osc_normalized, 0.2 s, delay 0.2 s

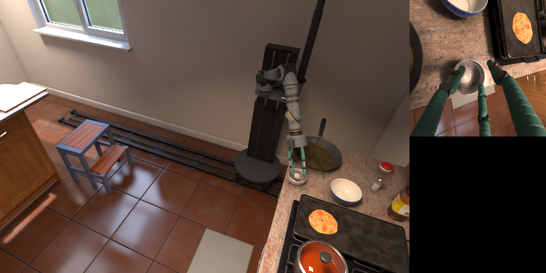R 686 328 90, 45 37 -81, 62 52 59, 60. Base. Camera 1732 255 1131, -68 -32 -66, -43 91 0

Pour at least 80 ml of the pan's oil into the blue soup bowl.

[-0.283, 0.022, 0.030, 0.078, -0.054, -0.136, 0.06, 0.000, 0.000, 0.000]
